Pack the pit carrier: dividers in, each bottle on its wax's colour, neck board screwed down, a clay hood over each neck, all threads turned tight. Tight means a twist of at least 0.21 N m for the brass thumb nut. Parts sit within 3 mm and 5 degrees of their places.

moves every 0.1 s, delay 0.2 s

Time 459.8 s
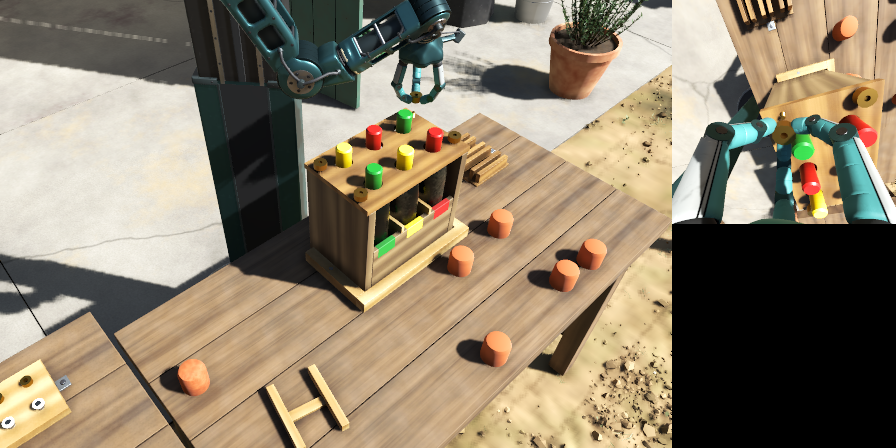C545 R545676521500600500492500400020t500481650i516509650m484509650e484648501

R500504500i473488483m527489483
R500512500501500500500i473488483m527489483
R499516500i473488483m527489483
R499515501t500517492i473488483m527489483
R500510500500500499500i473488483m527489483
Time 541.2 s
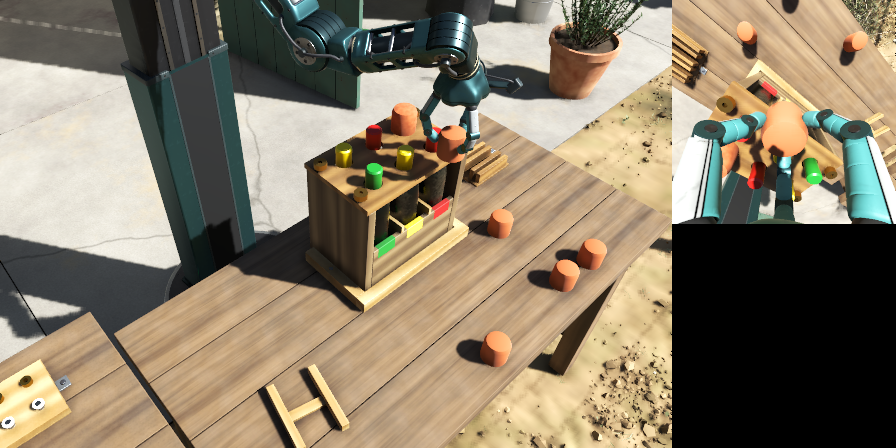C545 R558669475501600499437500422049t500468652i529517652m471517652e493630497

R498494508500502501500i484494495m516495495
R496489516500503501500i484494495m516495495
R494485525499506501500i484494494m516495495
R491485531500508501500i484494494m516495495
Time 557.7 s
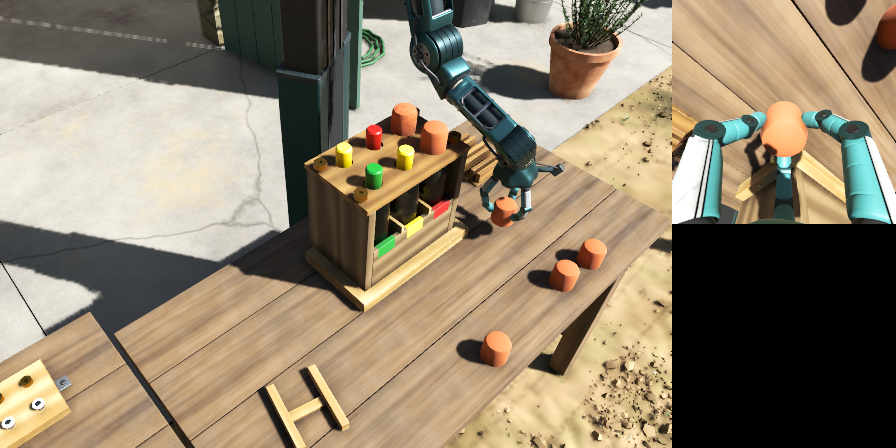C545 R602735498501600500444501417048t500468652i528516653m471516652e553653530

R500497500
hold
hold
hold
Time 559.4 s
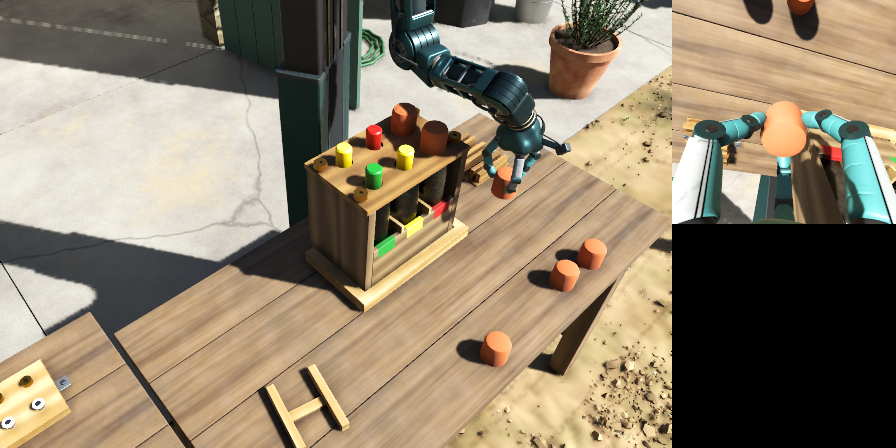C545 R595707491498600499406498465048t500468652i528516653m471516652e543656541

R485472490501519499500
R482472488500519499500
R480473485500519499500
R477474484500519500500i485493494
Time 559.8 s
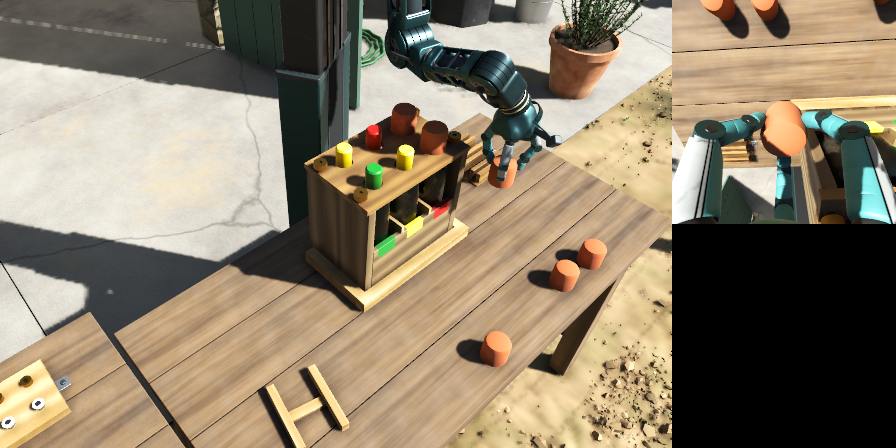C545 R589695487501600501400501493048t500468652i528516653m471516652e541656542

R475475483500519500500
R472476482500519501500
R469477482500519501500
R467479482500519501500
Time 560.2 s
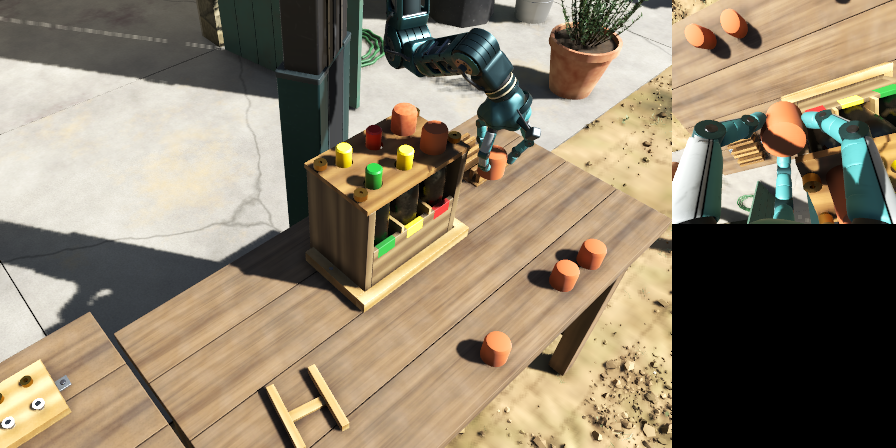C545 R579685481502600500402502521048t500468652i528516652m471516652e540656539

R465481483500520502500
R464482485500519502500i485493495m515492495
R464483486500519502500i485493495
R464485488501519502500i485493495
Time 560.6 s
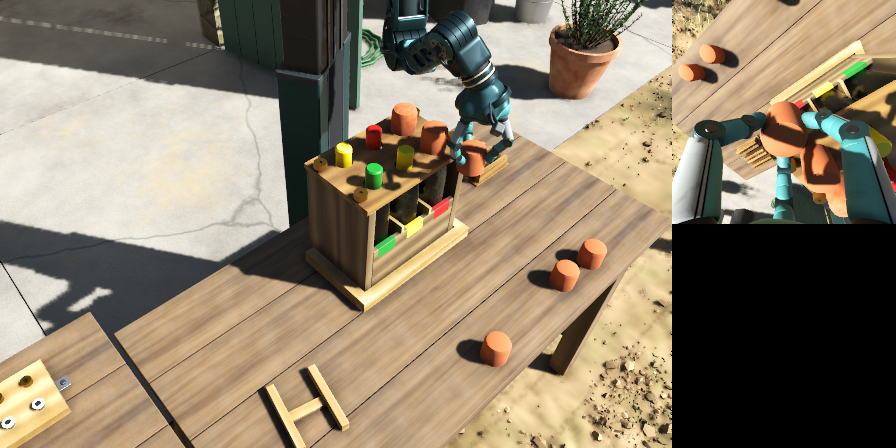C545 R565676473501600500412501548048t500468652i528516652m471516652e538655535

R464485489500519502500i485493494
R465487491500519501500i485493494
R465488493500519501500i485493494
R465489494500519501500i485493495
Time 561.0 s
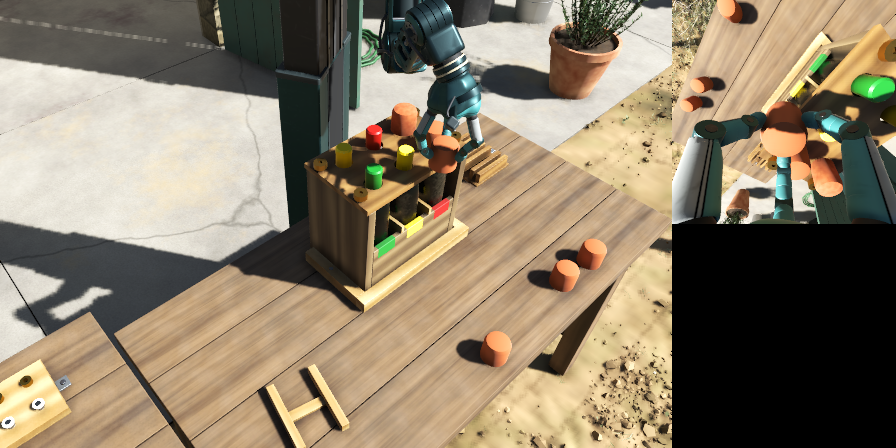C545 R549669468499600500429499571048t500468652i528516652m471516652e536654530

R465489495500520501500i485493495
R466490497500520500500i485493495
R467492498500519500500i485493494
R468496499500518500500i485493494
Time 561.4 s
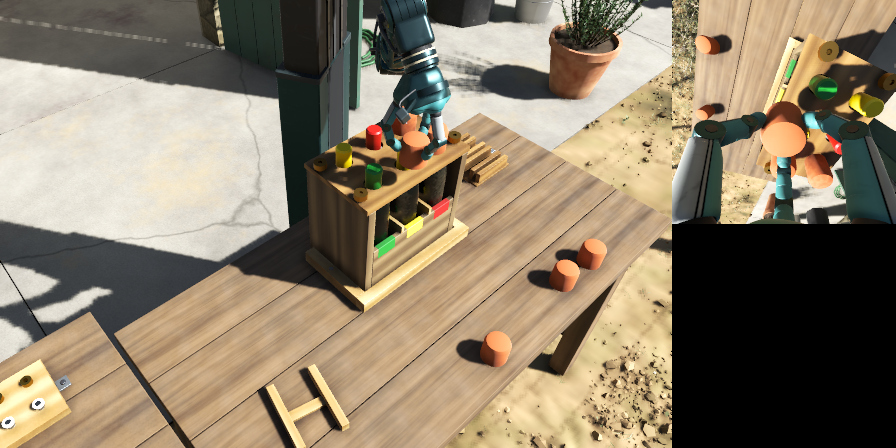C545 R534665466499600501453499588048t500468652i528516652m471516652e532653527

R471498500499516500500i485493494
R478502501499512500500i485493495
R487506501500508500500i485493495
R494505501i485493495
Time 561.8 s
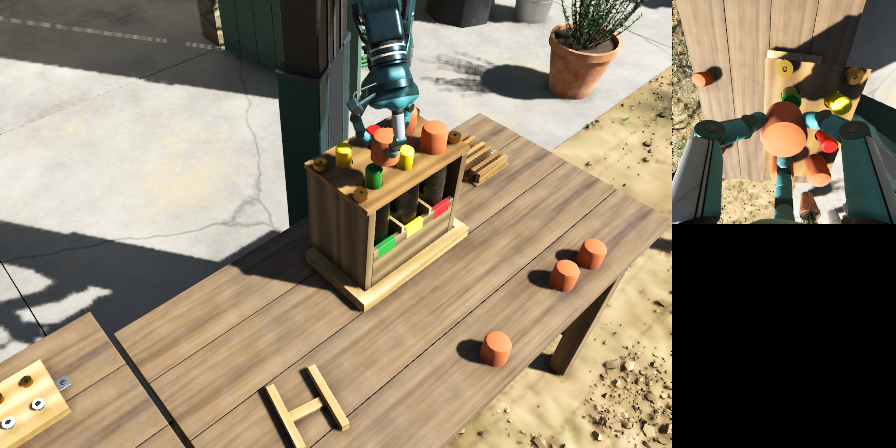C545 R521663466500600500476500597048t500468652i528516652m471516652e529653527

R498502500500501501500i485493494
R500500500i485493494
Ri485493494
Ri485494495
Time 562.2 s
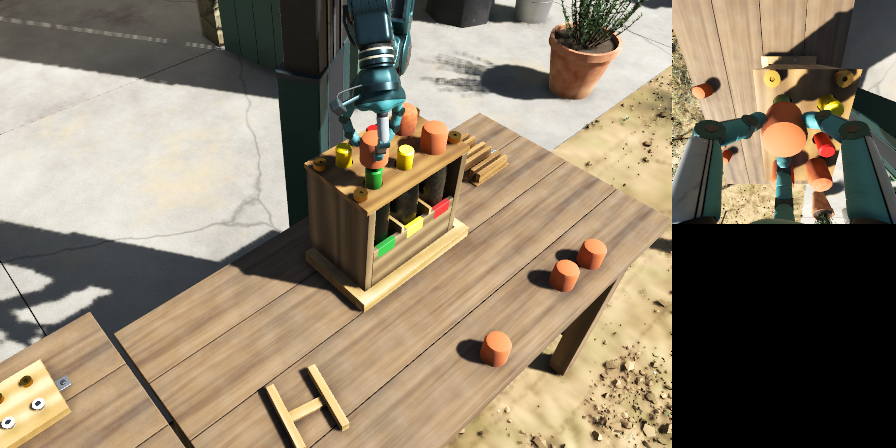C545 R519665466500600500481500598048t500468652i528516652m471516652e529654528

Ri485494495
R501499500i485494495
Ri485494494
Ri485494494
Ri485494494
Ri485494495
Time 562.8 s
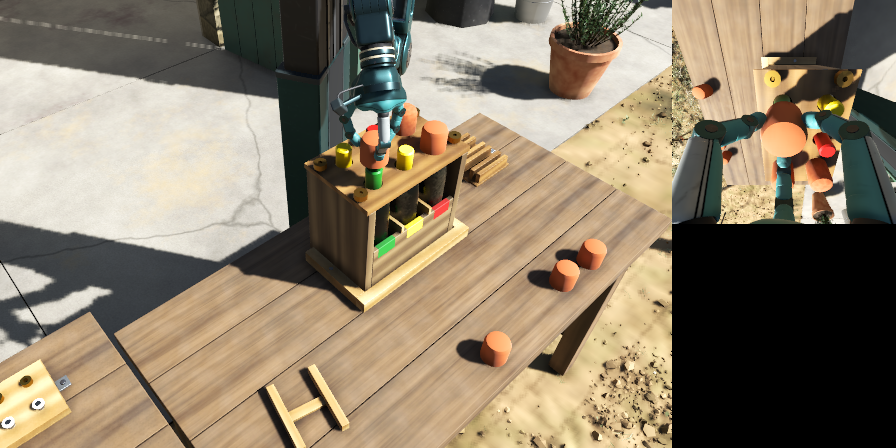C545 R519665466500600500481500598048t500468652i528516652m471516652e529654528

Ri485494495
R500503500i485494495
R501510499500500499500t500510497i485494495
R501518498i485494495
R500523499i485494495
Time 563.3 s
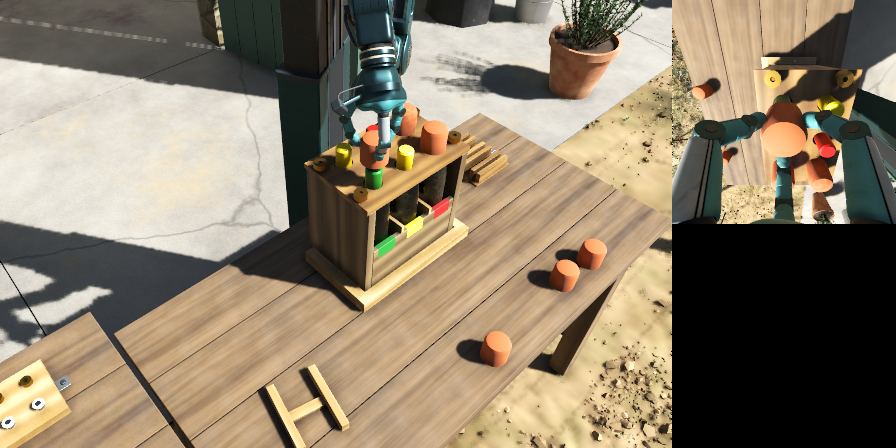C545 R519666466500600500481500598048t500468652i528516652m471516652e529654529

R500524500499500500500i485494495
R500520500i485494495
R500515501i485494495
R500511500i485494495
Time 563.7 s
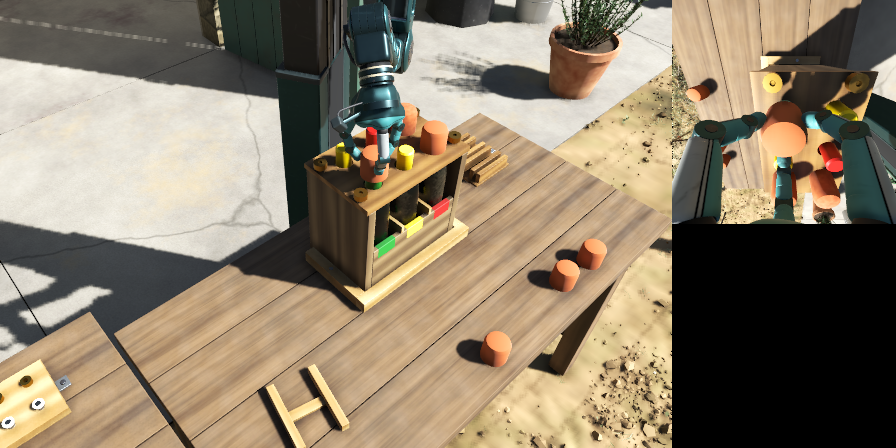C545 R519676465501600500481500598048t500468652i528516652m471516652e531655535

R500507500i485494495
Ri485494495
Ri485494495
Ri485494495
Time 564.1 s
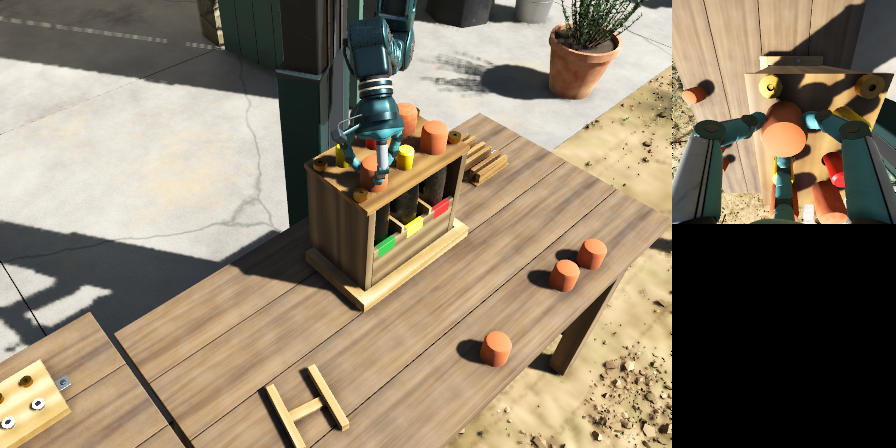C545 R519680465501600500481500598048t500468652i528516652m471516652e531656537

Ri485494495
Ri485494495
Ri485494495
Ri485494495
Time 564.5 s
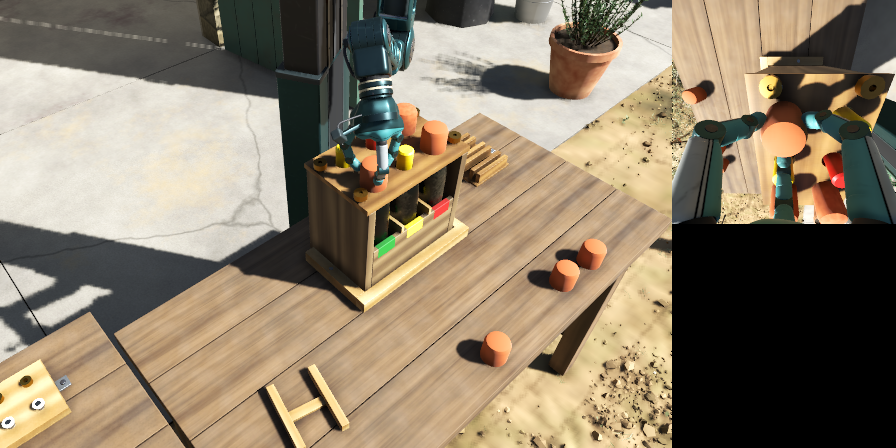C545 R519680465501600500481501598050t500467653i528516653m471517653e531656537

R500500500t500505499i492497498m507496498
Rt500501500i499500500m501500500
Rt500499500i501500500m499500500
Rt500498500i501501500m499501500
Rt500498500i502501500m498501500
Rt500497500i502501500m498501500
Rt500497500i503502500m497502500
Rm498501500
Rt500498500
Ri501501500
hold
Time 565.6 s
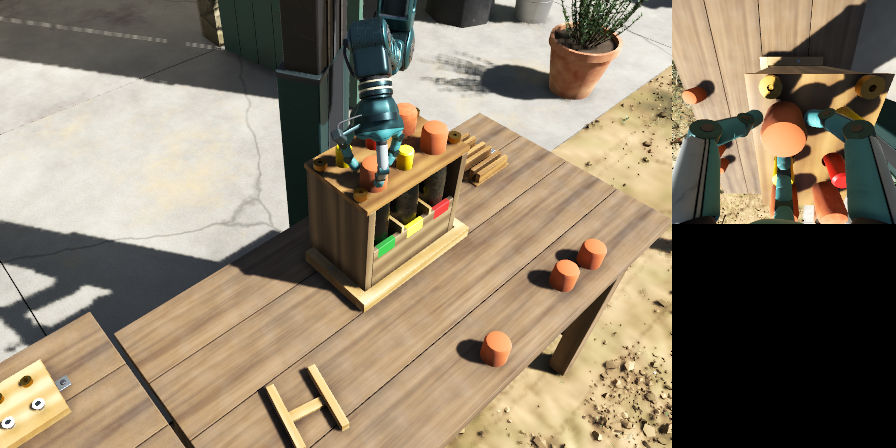C545 R519680465501600500481500598059t500462653i533519653m467519653e531656537

hold
R500494500
R500485500
R500477500t500496500i504502500m496502500
R501474500
R505476498501499500500
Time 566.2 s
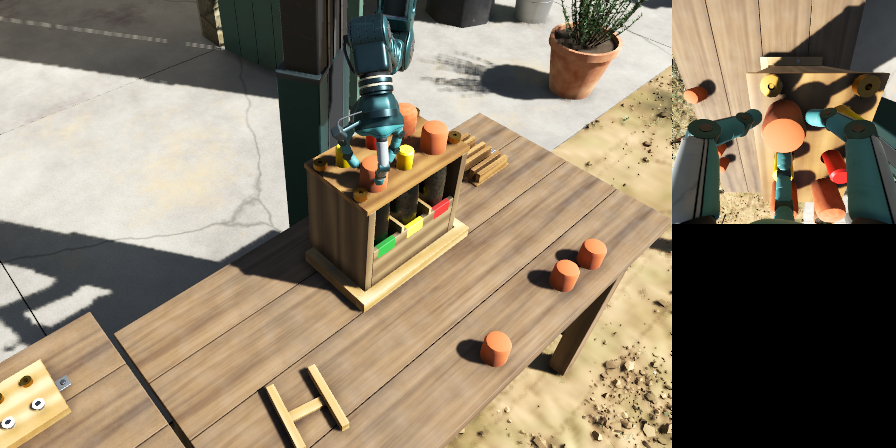C545 R519676465501600500481501598060t500462653i533519653m467519653e530655534

R511483496501498500500
R521492493501496500500
R533499490502494500500
R543506489503491500500
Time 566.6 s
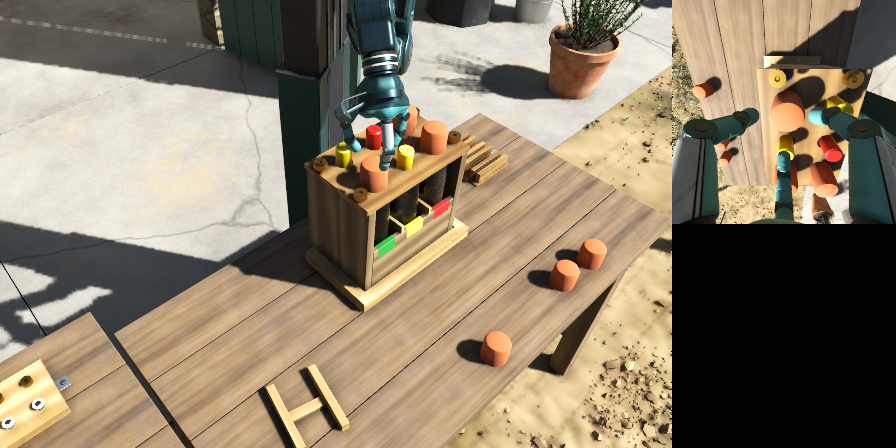C545 R522667464501600500479500598067t500458653i536521653m464521653e530654528

R549512489502490500500
R552515490502489500500
R552517493501489501500
R552519496501489501500
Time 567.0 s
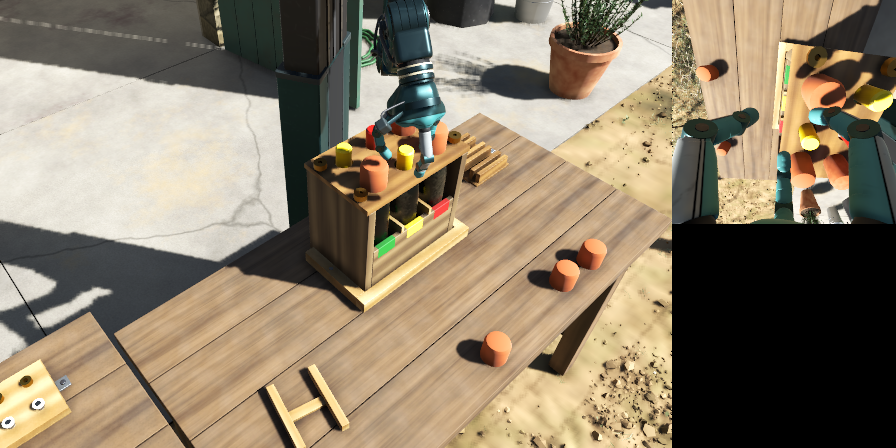C545 R541670460500600504466496594067t500458653i536521653m463521653e536653525

R551521500501489502500
R550522501500488502500
R550524502499487502500
R550525501498487502500
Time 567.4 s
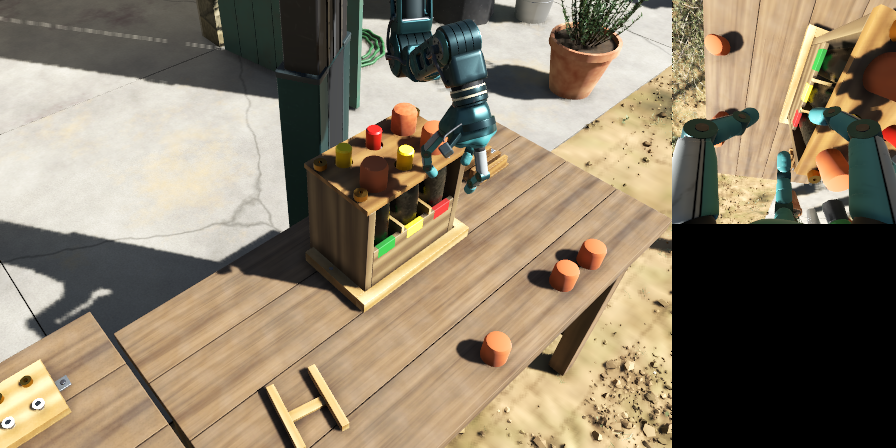C545 R563678458496600506451493587068t500458653i536521653m463521653e543653526

R549525501498486501500
R548525499498486501500
R549525497497487500500
R549524495497488499500
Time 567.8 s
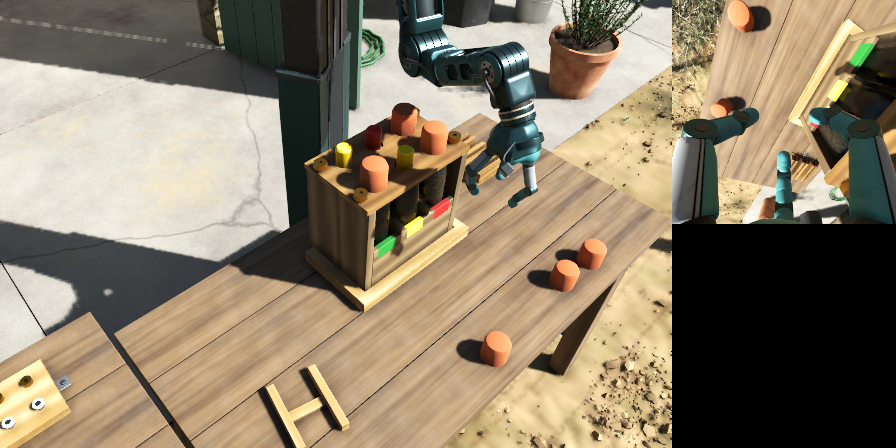C545 R583689459491600503435492576068t500458653i536521653m463521653e550652525

R549522494498489497500
R551520495499491496500
R551518497500492495500
R549517500501494495500
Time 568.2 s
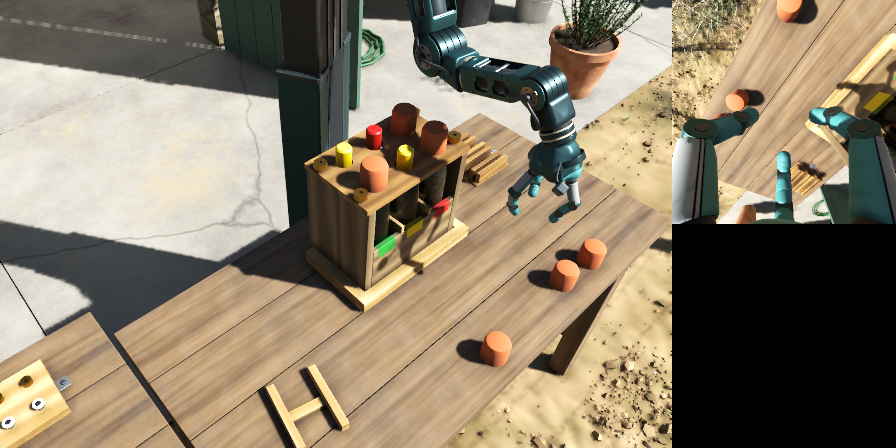C545 R604699456492600499423495564068t500458653i536521653m463521653e558648521

R546517502501496495500
R536516502501497496500
R522515502501498497500
R510511501
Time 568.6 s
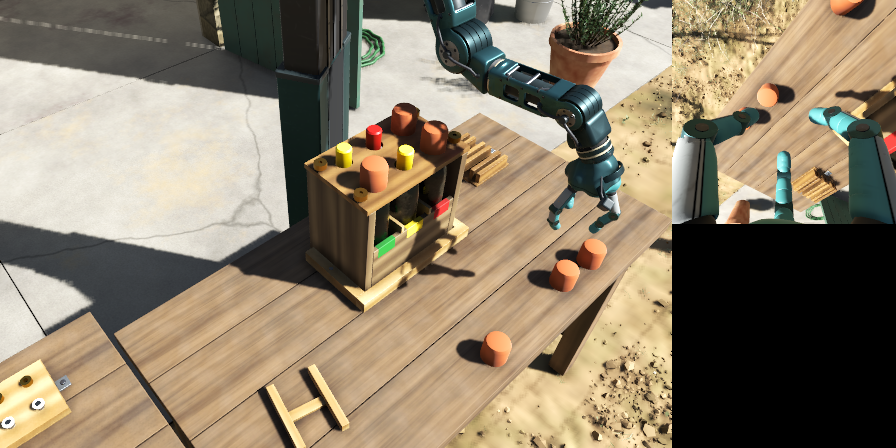C545 R625707457498600500418498557068t500458653i536521653m463521653e569642515

R503505500
hold
R500500500500500499500
R500500500
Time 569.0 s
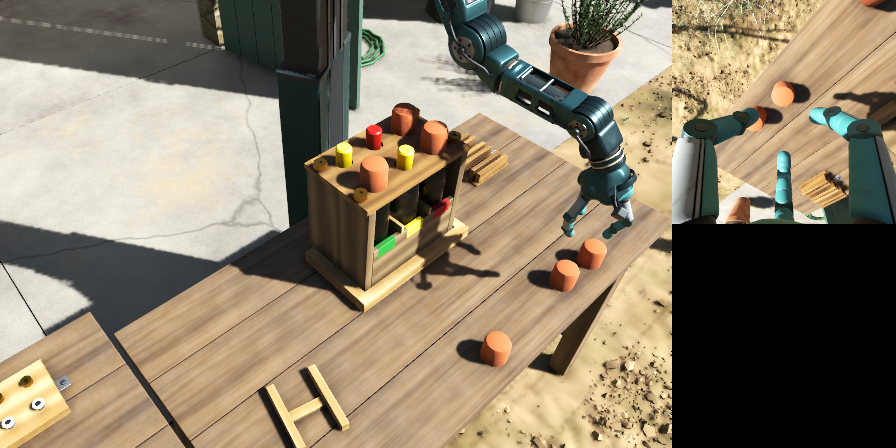C545 R629711457499600500417499556068t500458653i536521653m463521653e570640514

hold
R500502500
R500508500e500508500
R500515500e499518501
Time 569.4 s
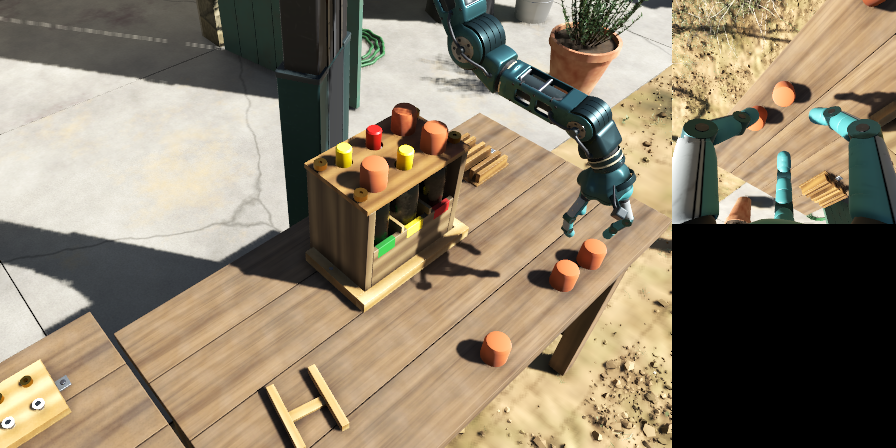C545 R629711457500600500417500556068t500458653i536521653m463521653e570640514

R499523500e499523501
R500527499e501521499
R500526499e501521499
R500524500e500522500
